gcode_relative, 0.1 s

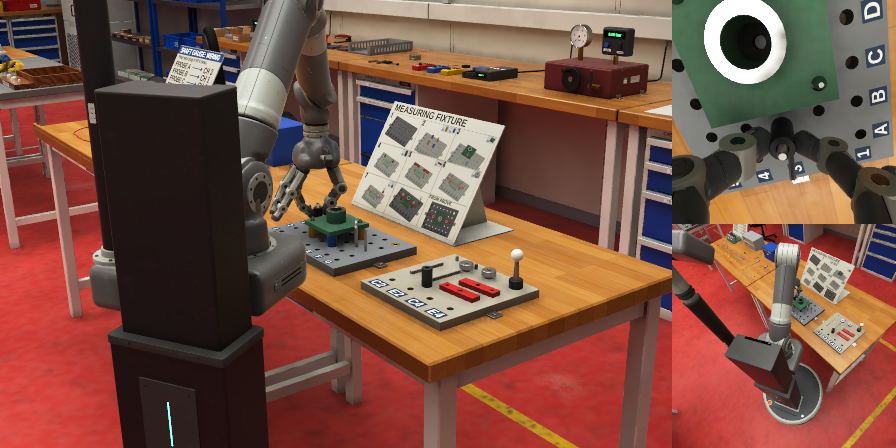R 596 114 73, -1 1 -100, -66 75 2, 15, tips 0 -22 175, 30 106 171, 0 17 178, -30 99 175. Base. Camera -1105 -778 674, 85 42 -32, 44 -90 -3

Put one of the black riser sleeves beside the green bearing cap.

G91 G1 X0.1 Y0.1 Z-3.5 A0.0 B0.0 C0.0 S0.7
